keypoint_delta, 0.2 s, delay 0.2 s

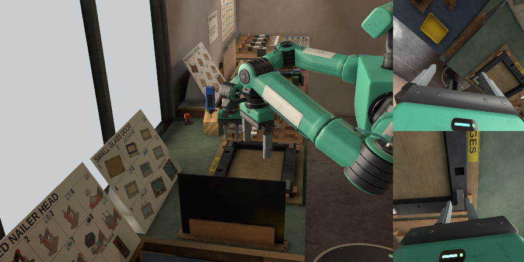R 108 761 1633, 0 100 1, -99 0 14, 34. L 139 514 1037, 1 100 0, -34 0 94, 110. Base. Camera 821, -2 41 91, 100 6 0

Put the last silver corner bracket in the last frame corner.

R554474556498500522500499479 L500499501500499499500499499 B500500500
